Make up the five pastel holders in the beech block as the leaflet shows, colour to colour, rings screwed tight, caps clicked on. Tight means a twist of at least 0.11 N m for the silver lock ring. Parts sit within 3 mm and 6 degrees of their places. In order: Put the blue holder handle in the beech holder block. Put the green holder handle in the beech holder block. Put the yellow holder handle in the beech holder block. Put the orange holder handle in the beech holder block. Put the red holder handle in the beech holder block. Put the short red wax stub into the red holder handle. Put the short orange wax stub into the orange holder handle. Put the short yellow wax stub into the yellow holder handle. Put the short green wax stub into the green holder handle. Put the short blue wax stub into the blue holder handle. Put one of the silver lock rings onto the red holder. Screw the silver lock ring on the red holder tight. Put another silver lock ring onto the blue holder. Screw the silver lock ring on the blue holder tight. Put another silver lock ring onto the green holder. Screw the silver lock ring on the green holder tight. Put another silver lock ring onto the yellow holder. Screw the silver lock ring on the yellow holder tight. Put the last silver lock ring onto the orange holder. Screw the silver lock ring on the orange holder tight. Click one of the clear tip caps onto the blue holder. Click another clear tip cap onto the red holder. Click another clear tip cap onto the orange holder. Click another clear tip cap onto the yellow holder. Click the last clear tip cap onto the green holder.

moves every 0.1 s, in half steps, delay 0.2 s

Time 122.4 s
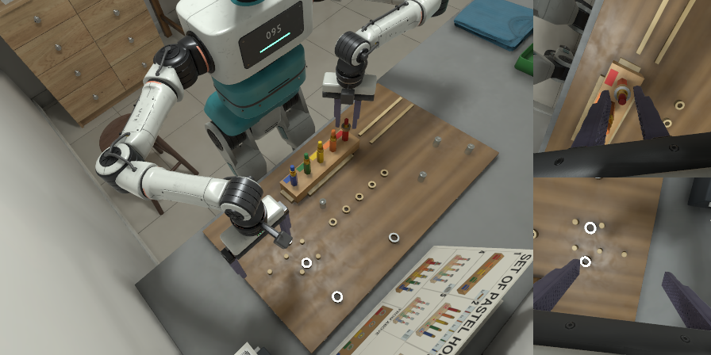C557 R469708323501600499424500435115e400654354 L526714420500600500597500477036e582655469

R605562458487518493460 L563424515500442500500e518462553
R607564457487518491460 L586456521500422500500e524482568
R603564456489518491500 L596490524502410500500e524496576
R587560463489514493500 L598512524502406500500
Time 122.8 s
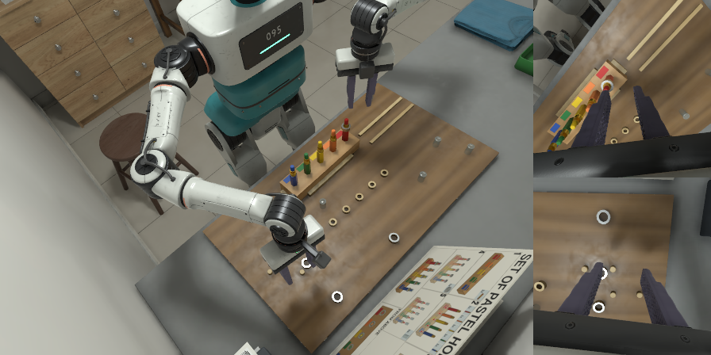C557 R490721314504600491416499445047e417658352 L537696422500600499599500511036e585644476

R562548473492510495500 L600522524500406500500
R537532481494506494500 L600526524500406500500
R517522489496504496500 L598528526502406500500
R508514495 L598526524502408498500e504510556
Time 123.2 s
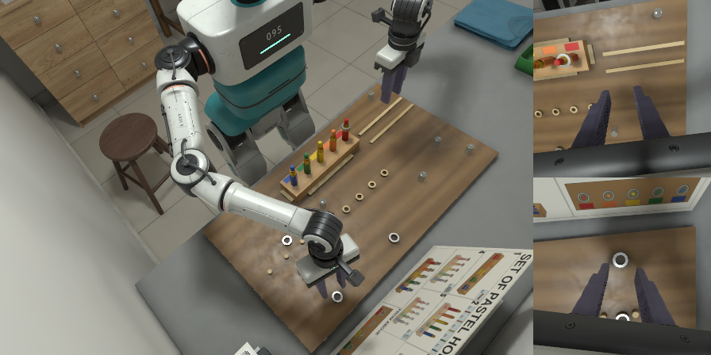C557 R506733307507599486411500454040e435664354 L558698427499600499568501573036e589646493

L596524522500410498500e502508548
L582520520500424498500e501508534
L559516515500444498500e500508522
L539510509500462498500e499502512
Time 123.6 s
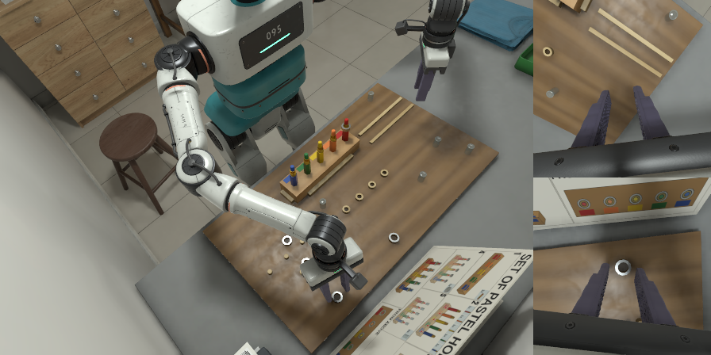C557 R508735306508598484411500455040e438665355 L580704433499600500505501600036e591649505

L522506504500478500500
L510502503500490500500
hold
hold
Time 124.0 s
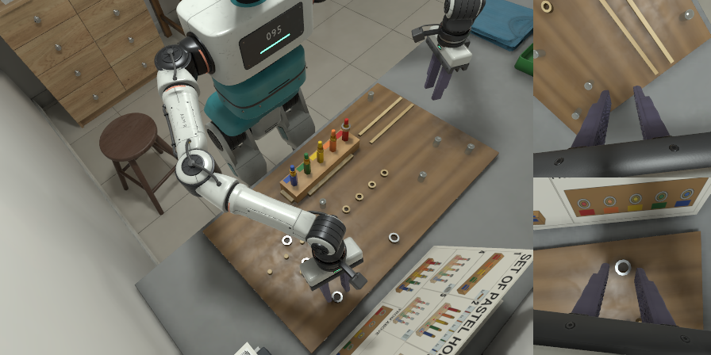C557 R508735306508598484411500455040e438665355 L587706434499600500479500598036e591650509

L500500500
hold
R500508498
R502522494
R502530494
R502526496
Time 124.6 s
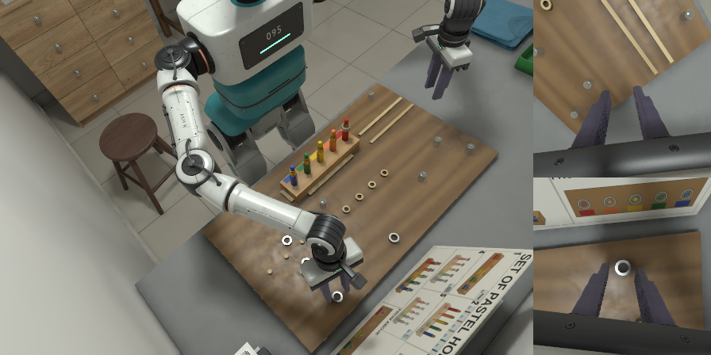C557 R508736306508598484411500455040e438665355 L587706435500600500479500598036e591650509

R502514496500500500478
hold
hold
R500500500
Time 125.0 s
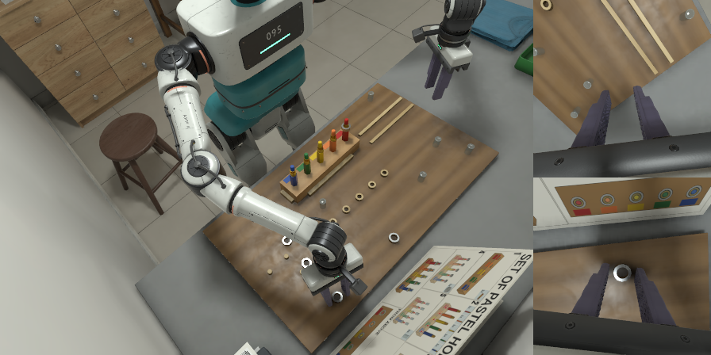C557 R508741305508598484411500455040e440668356 L587706435500600500480500598036e591650509

hold
hold
hold
R500500500500500500504
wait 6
R497484510500496502500
R494466525500490502500
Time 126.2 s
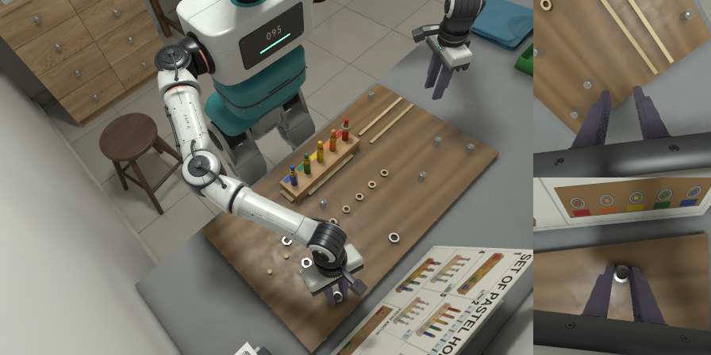C557 R508741305508598484411500455025e440668356 L587706435500600500480500598036e591650509

R486452553500478504500
R478448582503466508500
R472448601505458510500
R471450609507454509500
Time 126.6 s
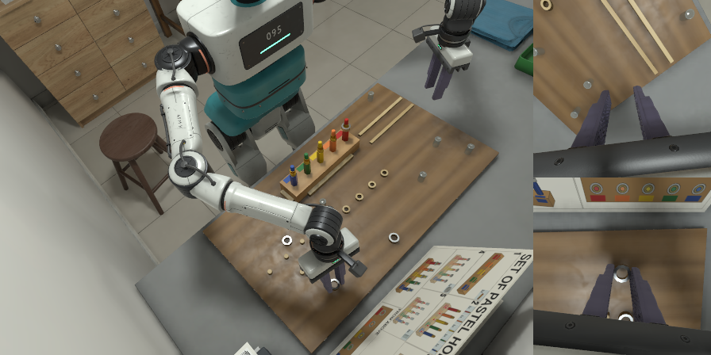C557 R506731316507599485419497441025e431663353 L587706434500600500480500598036e591650509

R471452613507454509500
R471452613507454511500
R471450613507452509500
R471450615507452509500
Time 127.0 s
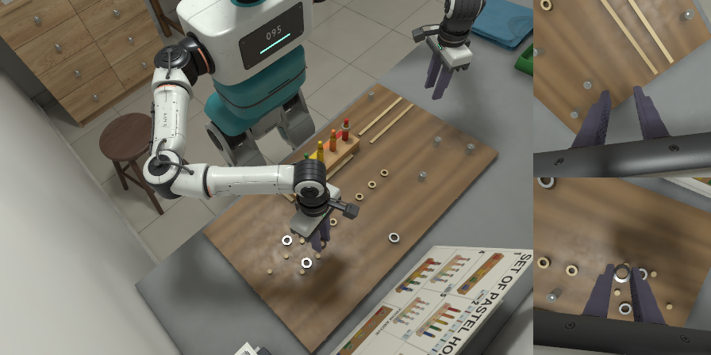C557 R500722337506599489440495420025e422660352 L587706435500600500480500598036e591650509

R471452615509454509500
R471452613509454507500
R473454609508454505500
R474460602506456506500
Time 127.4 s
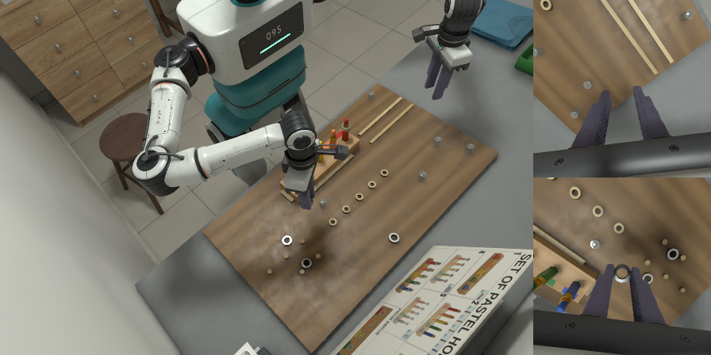C557 R494711361503600494472495404025e419656352 L587706435500600500480500598036e591650509

R478476582506464506500
R487488557506476504500
R493500535504486502500
R497506518502494502500
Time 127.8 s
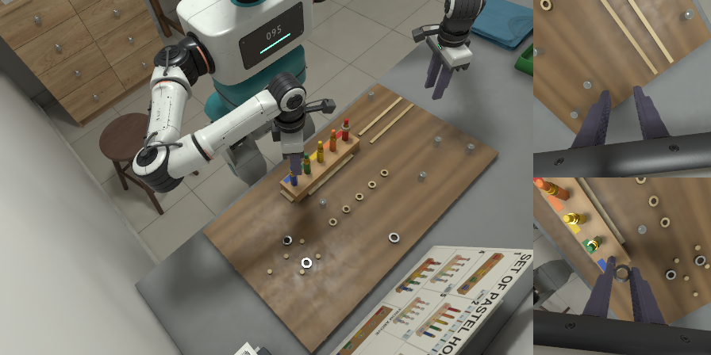C557 R489704380501600498501498400025e421653352 L587706435500600500480500598036e591650509

R498508506502498502500
R500506500
R500504500
R502504500
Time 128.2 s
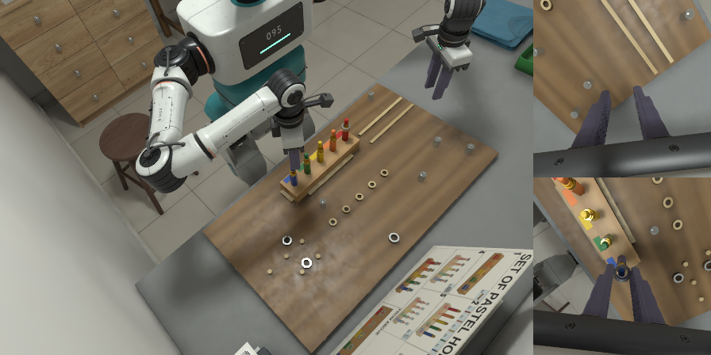C557 R488705384499600500506500400025e422653352 L587706434500600500480500598036e591650509

hold
R500500500
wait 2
R500500500
R498502500500500498500
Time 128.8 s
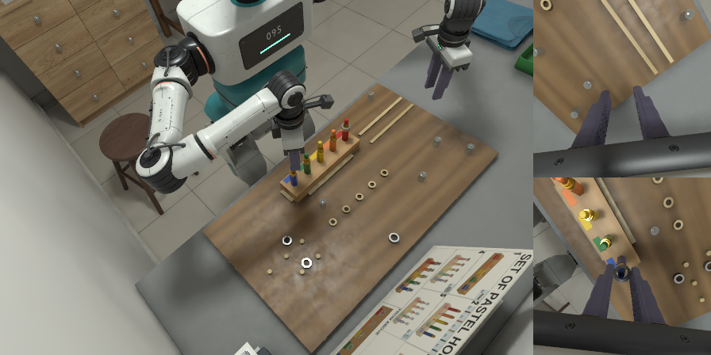C557 R488706384500600500506500400025e422654352 L587706435500600500480500598036e591650509

R494506498500500494500
R492506499500500494500
R492506499502500496500
R496508500
R498512500
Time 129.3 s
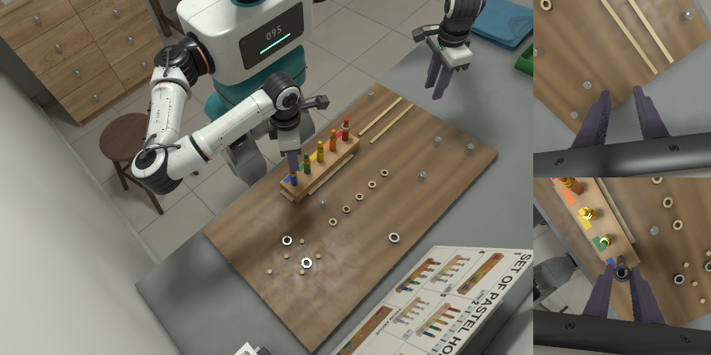C557 R487707384503600500506500400025e419654352 L587706434500600500480500598036e591650509

R500512500
R500512500498500502500
R500512500
R500512500
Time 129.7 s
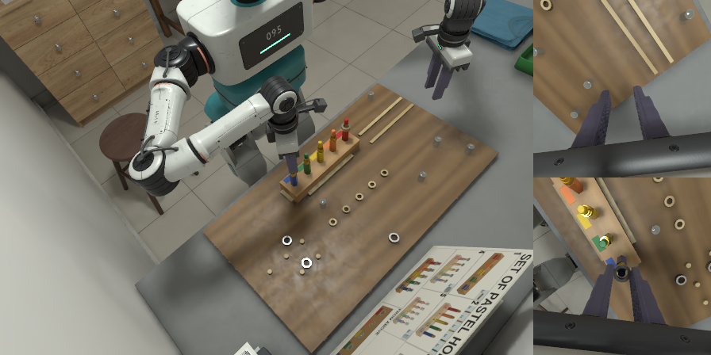C557 R487709384503600500505500400025e418656352 L587706435500600500480500598036e591650509

R500510500
R498510500500500502500
R500512500
R502512500
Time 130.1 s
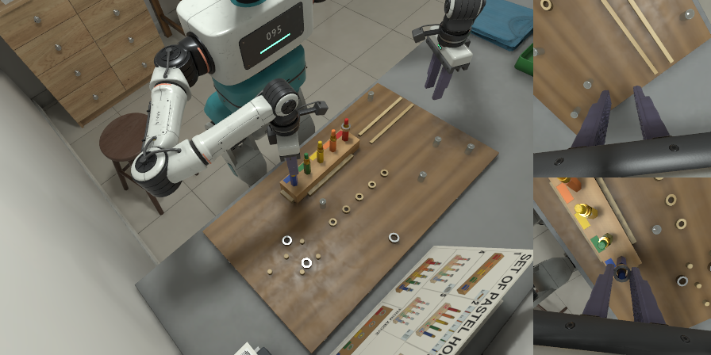C557 R486712384502600500506500400025e418657352 L587706435500600500480500598036e591650509

R502510500
R502510500
R500510500500500498500
R500508500501500490500
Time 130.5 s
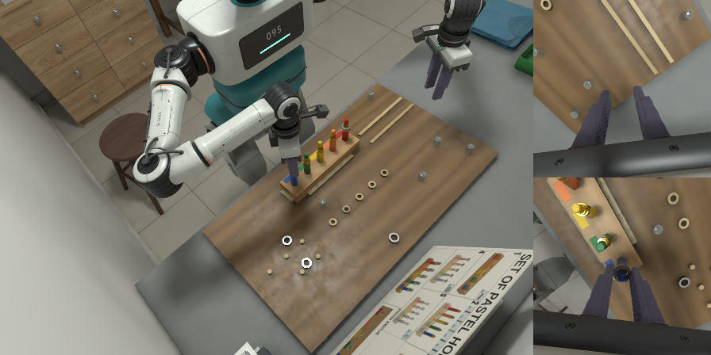C557 R487714384502600500505500400025e418658352 L587706435500600500480500598036e591650509

R498506500501500482500
R498504500500500480500
R498504500503498482500
R498506500503498488500
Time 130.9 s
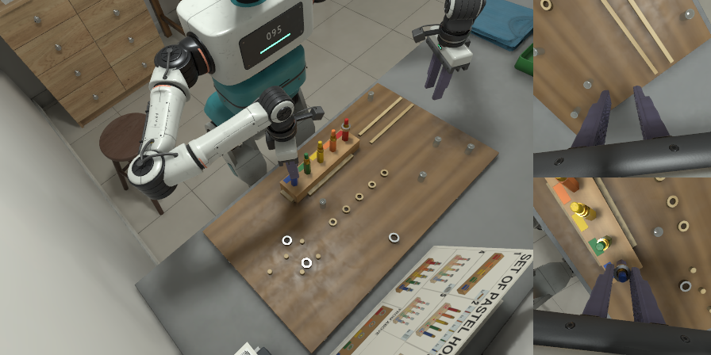C557 R487716384509600500505500400025e413660352 L587706434500600500480500598036e591650509

R500508500
hold
hold
hold
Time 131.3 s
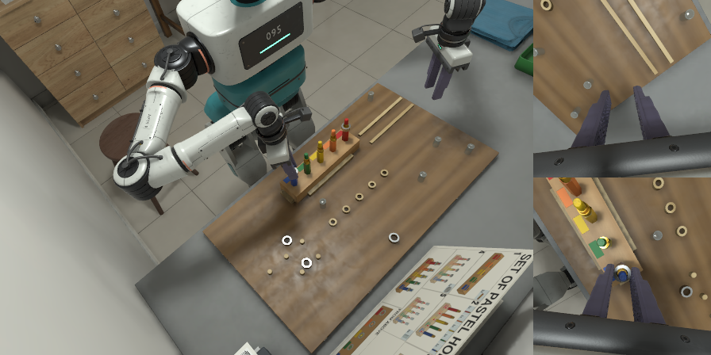C557 R486717384518598501506500400025e406662353 L587706435500600500480500598036e591650509

R500502500500550500500
R500504498500600500500
R500504498500618502500e544494495
R500504498500620502500
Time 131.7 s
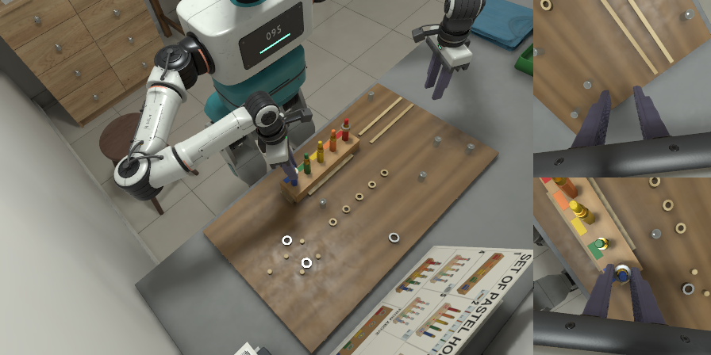C557 R486717384518598497481500402025e408662353 L587706435500600500480500598036e591650509

R500504498500620500500
R500504498500620500500e554492498
R500504498502618500500e552472502
R500504500500618500500e544458502 Le500500500
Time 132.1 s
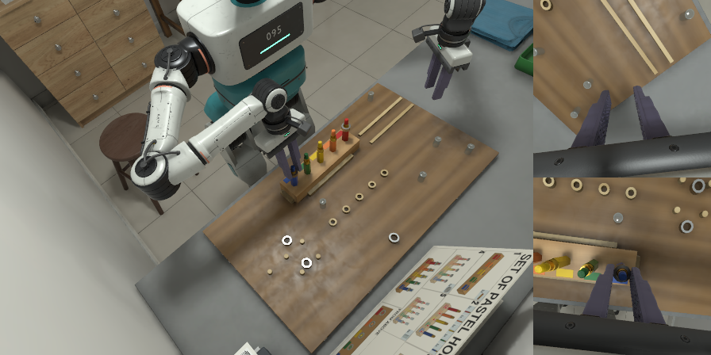C557 R486717383510598485417500444025e417661352 L587706435500600500480500598036e591650509

R498504500500620500500
R498504500500620498500e529466506
R498504500500620498500
R500504500500620500500e510490501
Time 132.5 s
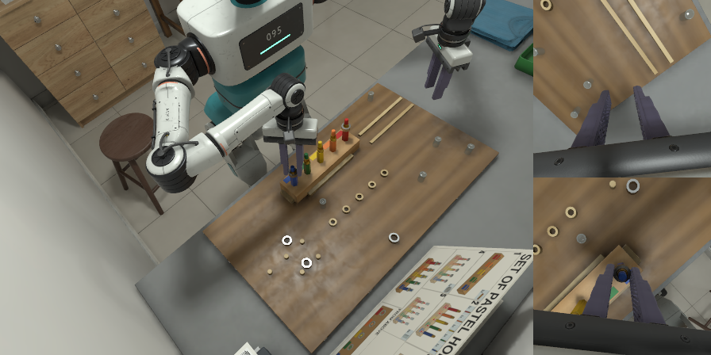C557 R486717383494598483404499529025e427654353 L587706435500600500480500598036e591650509

R500504500500618500500
R500504500500618500500
R498504500500620500500
R500504502498620500500e474496496
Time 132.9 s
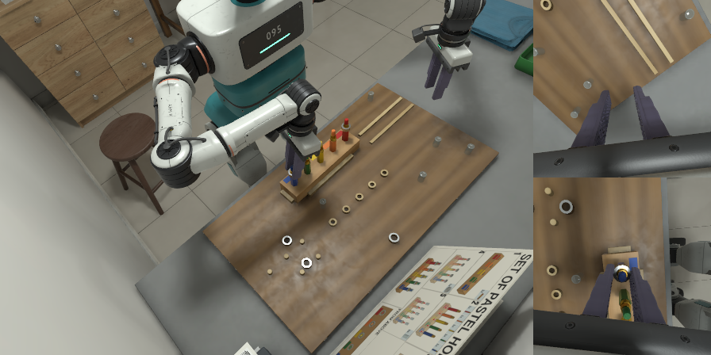C557 R486717384483598494463500593025e430651353 L587706435500600500480500598036e591650509

R500504502498618500500
R500504500500618500500
R500504500500620500500
R500504502500616500500
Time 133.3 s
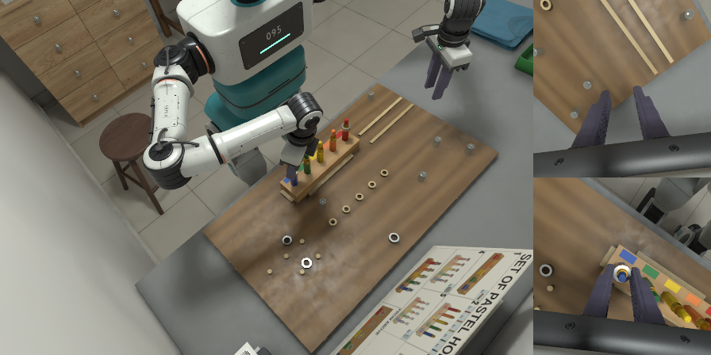C557 R486717384484598508549500587025e425651352 L587706435500600500480500598036e591650509

R502504502500598500500
R502504500500572500510
R500504500500540500509
R500504500500514500500
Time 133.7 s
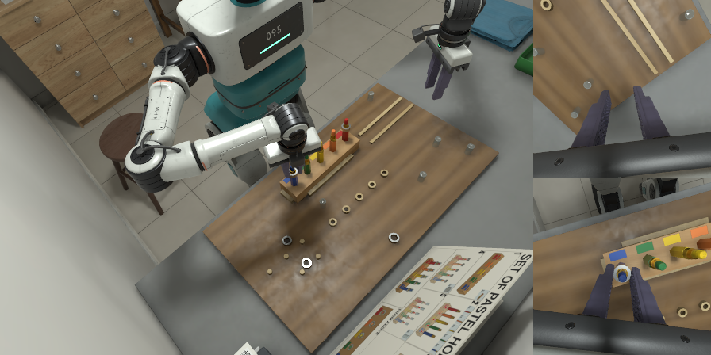C557 R486717384496598517597500523025e416652352 L587706435500600500480500598036e591650509

hold
hold
hold
R500498500500492500500
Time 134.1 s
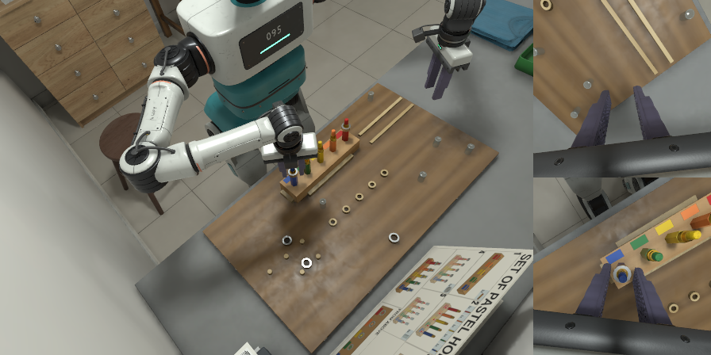C557 R486718384499598518600500505034e414652352 L587706434500600500480500598036e591650509

R500500500500450502500
R500500500500406504500
R500500500500386504500
R498500498500382504500
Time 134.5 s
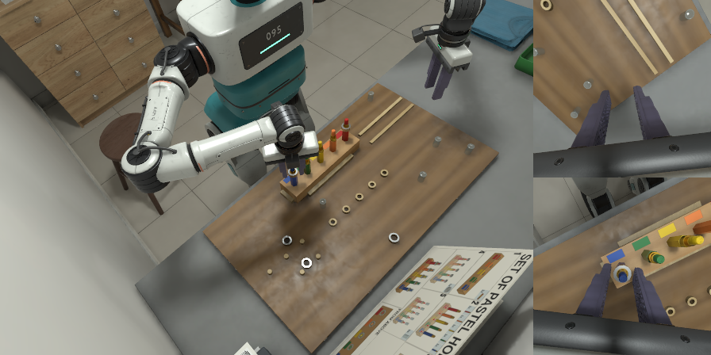C557 R486717384496598517598500521034e416652352 L587706434500600500480500598036e591650509

R498500498502382504500
R500500498504382506500
R500500498504382506500e537476507
R500500500504384506500
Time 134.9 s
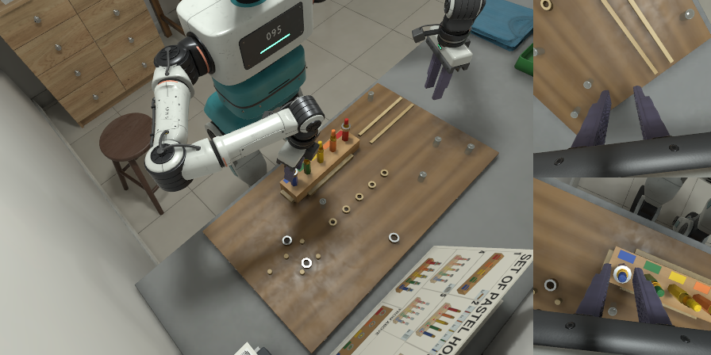C557 R485717384480598506536502593034e430653353 L587706435500600500480500598036e591650509

R500498500506384506500e518482505
R500500500508382505500e510472505
R502500498508382505500e502470504
R500500498510384505500
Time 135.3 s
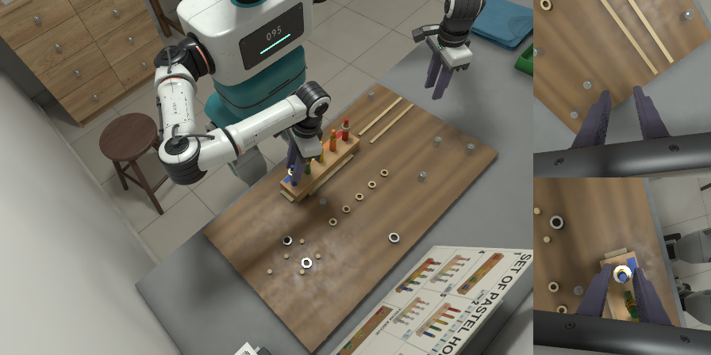C557 R486717383477597490450497587034e435647354 L587706434500600500480500598036e591650509

R500500500513384507500
R500500500513384507500
R502500500512382505500e465498495
R502502500512382505500
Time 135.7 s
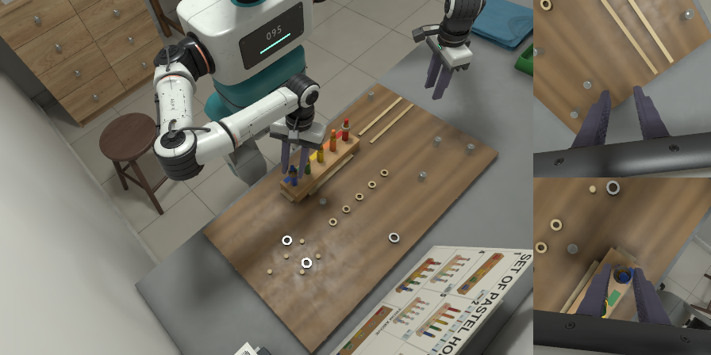C557 R486717383485597482404491526034e433646354 L587706435500600500480500598036e591650509

R500502500513384507500
R500502502515384509500
R502500502517384509500
R500500500517386507500
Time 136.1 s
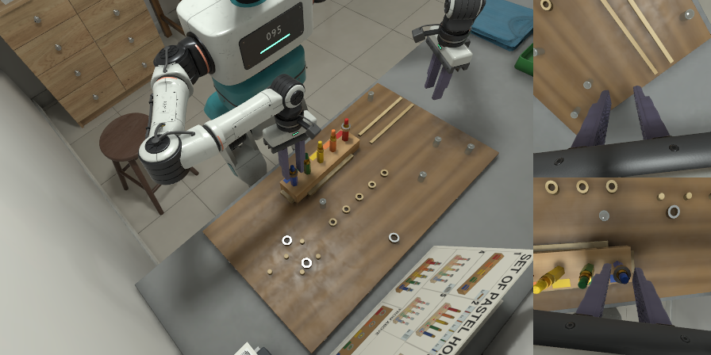C557 R486718383498599484420488441034e425647353 L587706435500600500480500598036e591650509

R500500500517394507500
R500500500515410507484
R500500502508446503500
hold
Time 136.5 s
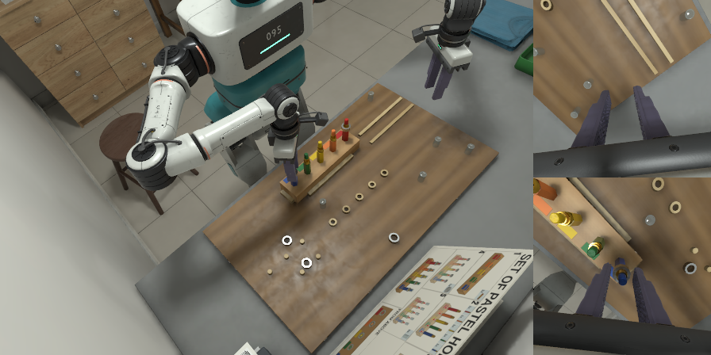C557 R486718384501600496492496400034e418650352 L587706434500600500480500598036e591650509

R500500500498496500500
hold
hold
hold
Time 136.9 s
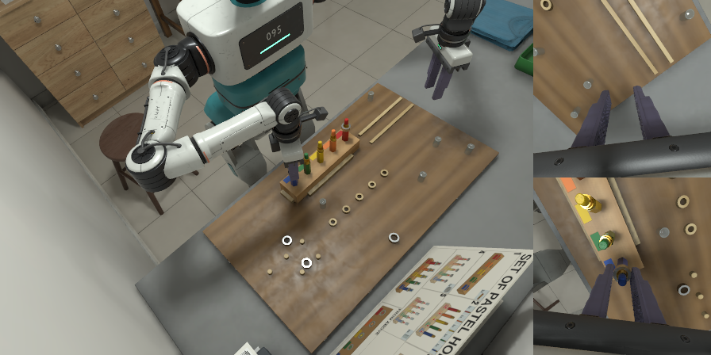C557 R486718384500600500517500401026e418651352 L587706435500600500480500598036e591650509

hold
R500502498500550500500
R500502498500600500500
R500502500500618500500
R500502500500618500500
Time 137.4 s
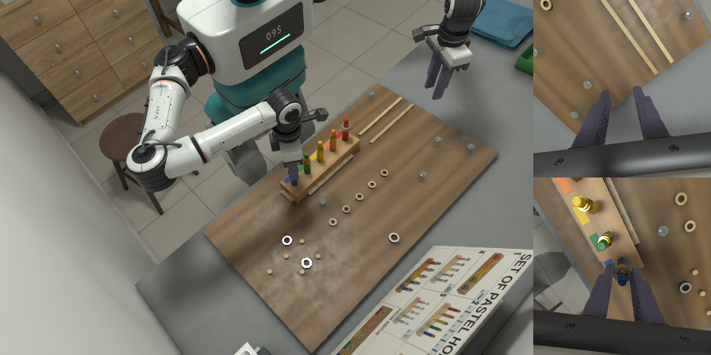C557 R486718384500600500502500400026e418651352 L587706435500600500480500598036e591650509

R500502500500618500500e498490500
R500502500500618500500
R500502500500618500500
R500502500500618500500
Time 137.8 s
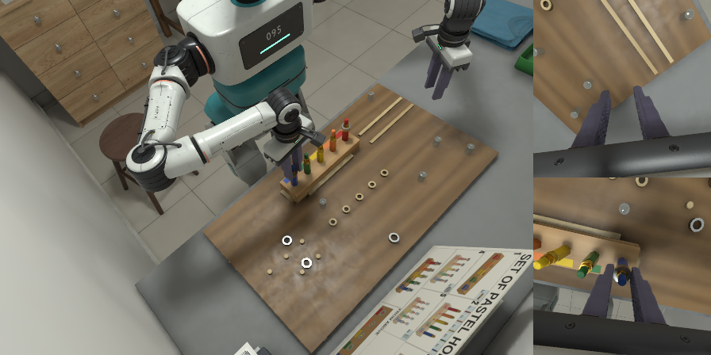C557 R486718384500600500423500436026e418650352 L587706435500600500480500598036e591650509

R500502500500618500500
R500502500500618500500e498492500
R500502500500618500500
R500502500500618498500
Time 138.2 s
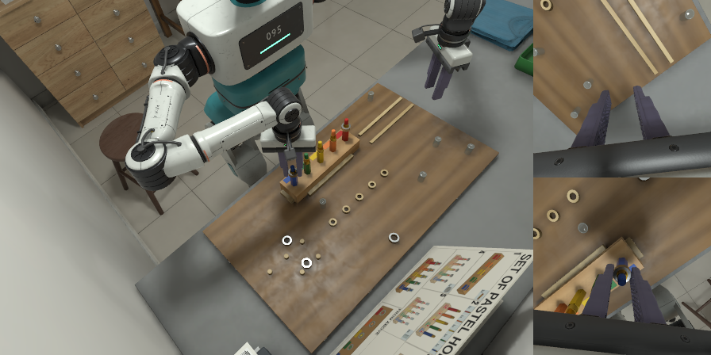C557 R486718384500600500402500520026e418650352 L587706435500600500480500598036e591650509

R500502500500618498500
R502502500500618500500e500492500
R502502500500618500500
R502502500500618498500
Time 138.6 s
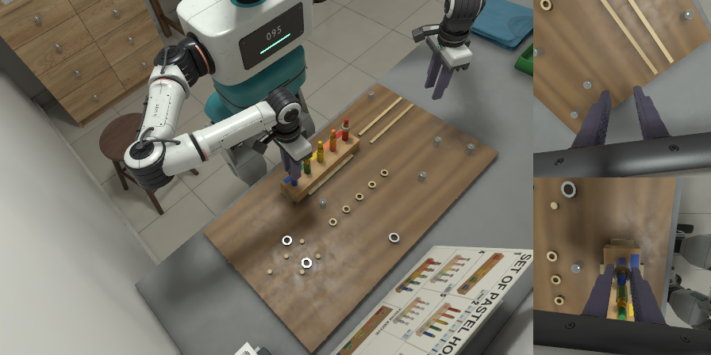C557 R486718384500600500454500589026e417649352 L587706435500600500480500598036e591650509

R502502500500618498500
R502502500500618500500e500494500
R502502500500618500500
R502502500500614498500
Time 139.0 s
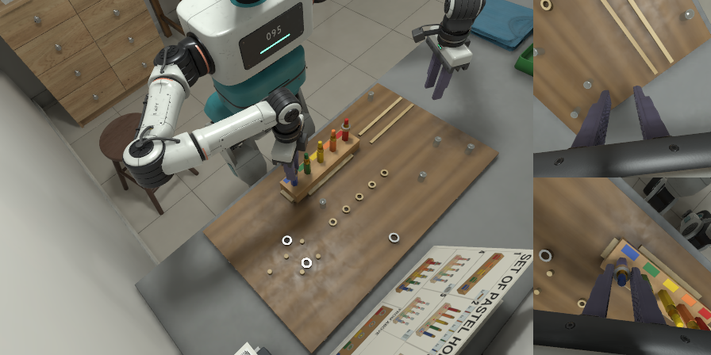C557 R486718384500600500550500586026e418647353 L587706435500600500480500598036e591650509

R500502498500596498500
R502502498500572500510e502492502
R502502498500540500508
hold
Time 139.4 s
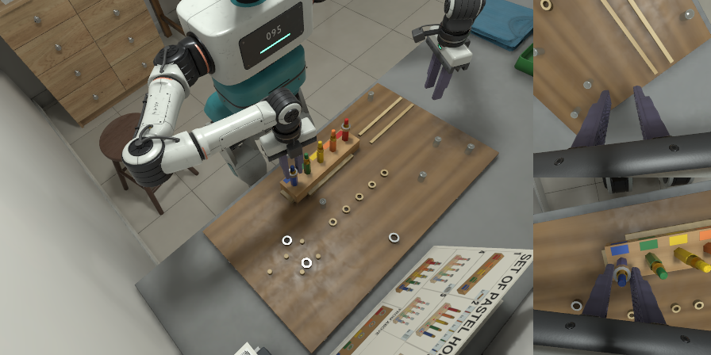C557 R486718384500600500594500533026e417647353 L587706435500600500480500598036e591650509

hold
R500500500500492500500
R500498502500450500500
R500500500500404500500
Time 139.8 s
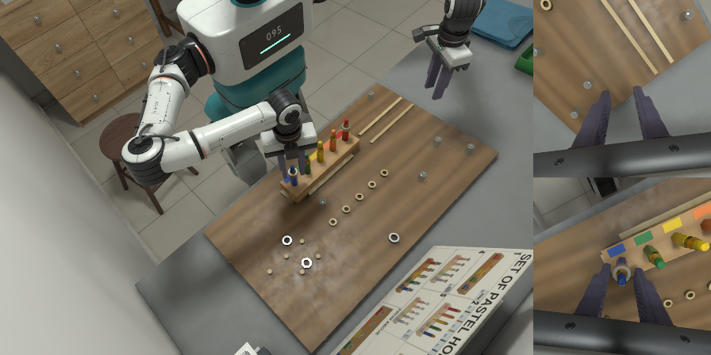C557 R486718383500600500599500516034e418646353 L587706434500600500480500598036e591650509

R500500500500386500500
R500500500500384498500e498502500
R500500500500382498500
R500500500500382500500
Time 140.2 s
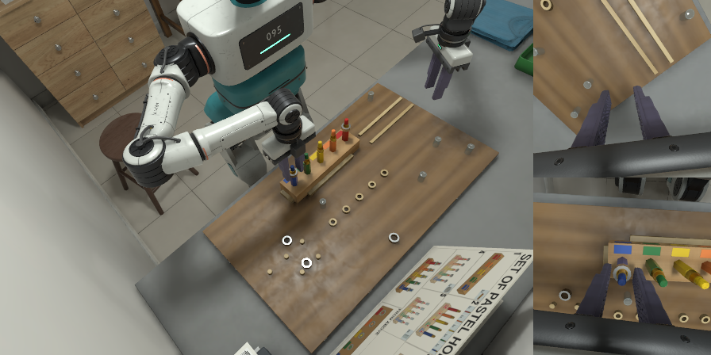C557 R486718384499600500574500568034e418647353 L587706434500600500480500598036e591650509

R500500500500382500500
R500500500500382500500e500502500
R498502500500382500500
R500500500500382500500
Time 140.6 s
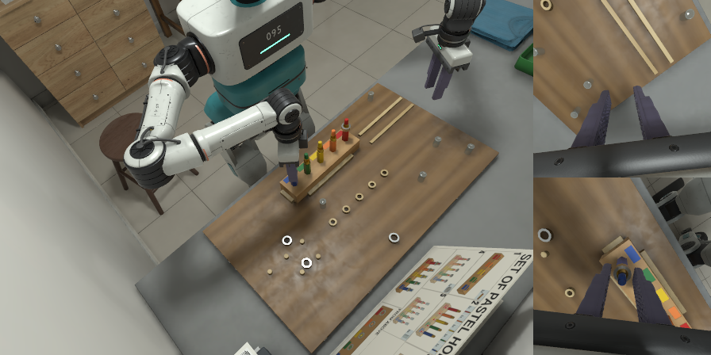C557 R486718384500600500493500600034e418648352 L587706434500600500480500598036e591650509

R500500500500382500500
R500500500500382500500e500500500
R500500500500382500500
R500500500500382500500
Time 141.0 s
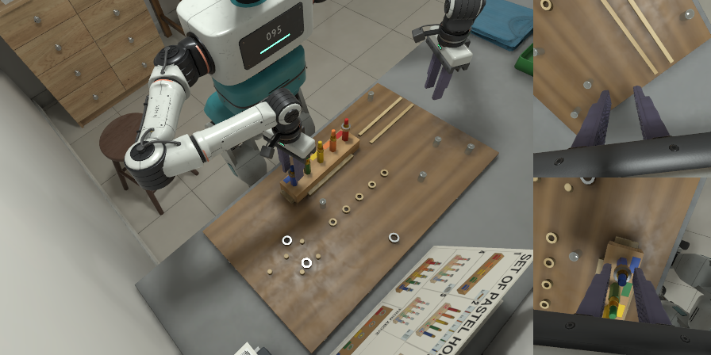C557 R486718384500600500418500557034e418650352 L587706434500600500480500598036e591650509

R500500500500382500500
R500500500500382500500
R500500500500382500500e500498500
R500500500500382500500
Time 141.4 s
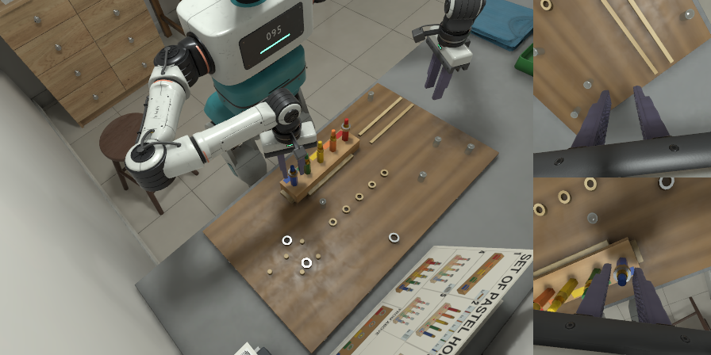C557 R486718384500600500404500472034e417651352 L587706434500600500480500598036e591650509

R500500500498382500500
R500500500498384500500
R500500500500392500500
R500500500500408500484e500502500
